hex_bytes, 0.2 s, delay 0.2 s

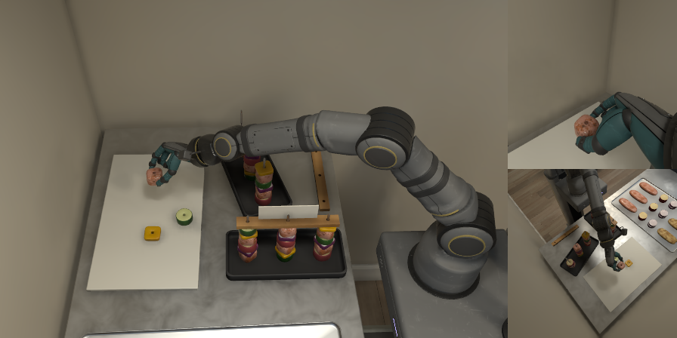R -207 927 804, -60 73 -33, -48 0 88, 19, tips 13 17 104, 13 60 105, 6 37 54. Base. Camera 1055, 1 75 66, 100 -1 0

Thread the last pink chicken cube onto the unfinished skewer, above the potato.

6D68955FB8158007E6F19800800800800800800800800800800800800
